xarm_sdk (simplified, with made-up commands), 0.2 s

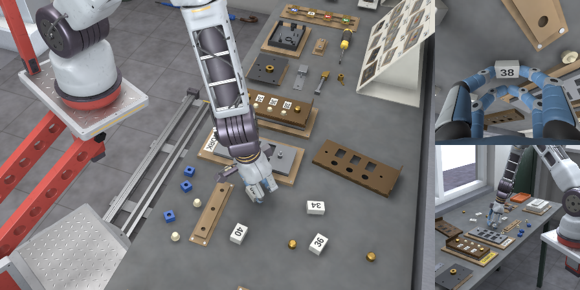R 403 -496 25, 28 -10 -95, 30 95 -1, 35, tips 18 -25 147, 18 25 147, -18 7 142, -18 -7 142. Base. Camera -115 -864 830, 49 49 -72, 71 -70 1
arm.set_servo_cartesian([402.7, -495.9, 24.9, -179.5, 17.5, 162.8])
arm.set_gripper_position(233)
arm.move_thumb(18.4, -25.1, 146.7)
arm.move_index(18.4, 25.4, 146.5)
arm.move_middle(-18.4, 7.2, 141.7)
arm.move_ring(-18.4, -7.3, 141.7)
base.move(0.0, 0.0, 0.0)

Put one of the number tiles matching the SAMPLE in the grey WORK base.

arm.set_servo_cartesian([413.4, -488.8, 39.9, -179.5, 17.5, 172.8])
arm.set_gripper_position(134)
arm.move_thumb(18.4, -11.3, 142.7)
arm.move_index(18.4, 5.6, 140.5)
arm.move_middle(-18.4, 6.0, 141.2)
arm.move_ring(-18.4, -6.0, 141.2)
base.move(-0.1, -0.1, 0.0)
